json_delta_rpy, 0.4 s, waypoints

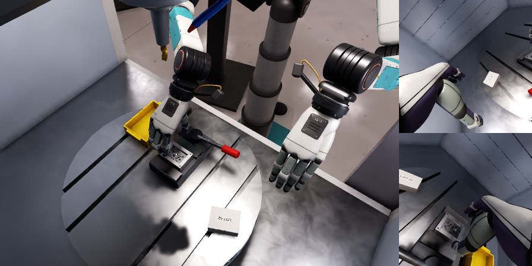R 602 3 117, -1 0 -100, 100 0 -1, 72, tips 15 4 122, 21 91 122, 4 91 123, -12 92 120, -28 91 104. L 555 291 245, 0 0 -100, -100 0 0, 93, tips 15 10 122, 21 -103 119, 4 -105 123, -13 -106 119, -28 -102 98. Camera 927 333 788, -47 -35 -81, -61 79 1

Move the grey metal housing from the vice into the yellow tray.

{"right": {"position": {"x": 5.1, "y": 11.0, "z": -53.3}, "rotation": {"roll": 0.2, "pitch": -0.4, "yaw": -0.1}, "thumb": {"thumb_x": 0.2, "thumb_y": -0.2, "thumb_z": 0.0}, "index": {"index_x": 0.0, "index_y": 0.1, "index_z": 0.0}, "middle": {"middle_x": 0.0, "middle_y": -0.2, "middle_z": 0.0}, "ring": {"ring_x": -0.1, "ring_y": 0.5, "ring_z": 0.1}, "little": {"little_x": 0.2, "little_y": 1.4, "little_z": -0.2}}, "left": {"position": {"x": 0.0, "y": -0.2, "z": 0.1}}}
